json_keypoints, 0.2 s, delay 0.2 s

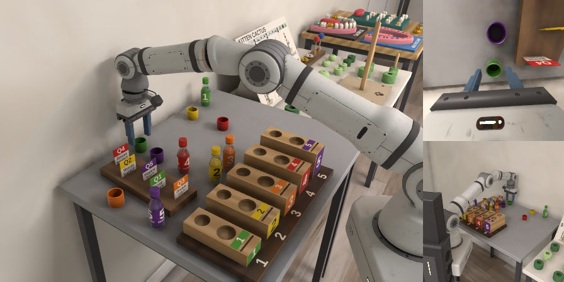R 732 -310 829, 0 -1 -100, 52 85 0, 55. Base. Camera 471 610 1417, 5 -84 -54, -100 -6 1
{"arm": {"points": [732.0, -309.1, 949.4, 712.8, -341.9, 829.6, 751.9, -277.9, 829.3]}, "base": [0.0, 0.0, 0.000]}

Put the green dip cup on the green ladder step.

{"arm": {"points": [732.3, -309.2, 928.2, 713.1, -342.0, 808.3, 752.2, -278.0, 808.1]}}
